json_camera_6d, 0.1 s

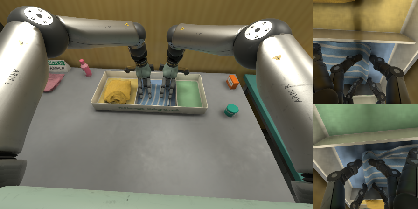R 53 -112 752, -15 58 80, -7 80 -59, 12, tips 0 -16 145, 23 95 136, 0 13 146, -23 94 136. L -52 -116 750, 14 55 82, 6 -83 55, 13, tips 0 16 145, 23 -95 136, 0 -14 146, -23 -96 135. Base. Head 3 52. Camera 558, 0 -61 -79
{"right": {"position": [0.053, -0.112, 0.752], "rotation": [0.986, 0.145, 0.076, -0.072, 0.803, -0.592], "gripper": 0.012, "thumb": [0.000, -0.016, 0.145], "index": [0.023, 0.095, 0.136], "middle": [0.000, 0.013, 0.146], "ring": [-0.023, 0.094, 0.136]}, "left": {"position": [-0.052, -0.116, 0.750], "rotation": [-0.988, 0.025, 0.150, 0.062, -0.833, 0.550], "gripper": 0.013, "thumb": [0.000, 0.016, 0.145], "index": [0.023, -0.095, 0.136], "middle": [0.000, -0.014, 0.146], "ring": [-0.023, -0.096, 0.135]}, "base": [0.000, 0.000, 0.000], "head": [0.051, 0.907]}

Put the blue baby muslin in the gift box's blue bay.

{"right": {"position": [0.054, -0.116, 0.758], "rotation": [0.987, 0.140, 0.083, -0.072, 0.833, -0.549], "gripper": 0.023, "thumb": [0.000, -0.021, 0.145], "index": [0.023, 0.100, 0.131], "middle": [0.000, 0.020, 0.146], "ring": [-0.023, 0.103, 0.129]}, "left": {"position": [-0.052, -0.119, 0.755], "rotation": [-0.988, 0.017, 0.151, 0.062, -0.861, 0.505], "gripper": 0.023, "thumb": [0.000, 0.021, 0.145], "index": [0.023, -0.102, 0.129], "middle": [0.000, -0.020, 0.147], "ring": [-0.023, -0.102, 0.130]}, "base": [0.000, 0.000, 0.000], "head": [0.052, 0.907]}
